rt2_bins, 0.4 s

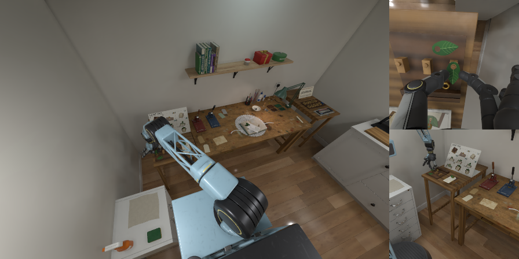R 800 344 902, 1 -3 -100, 1 100 -3, 20, tips 0 -23 176, 30 124 157, 0 20 178, -30 123 159. Base. Camera 15 180 2042, 63 -20 -75, -30 -95 0

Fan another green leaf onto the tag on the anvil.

0 128 128 128 128 128 128 255 128 132 128 128 128 128 128 124 128 128 128 128 128 128 128
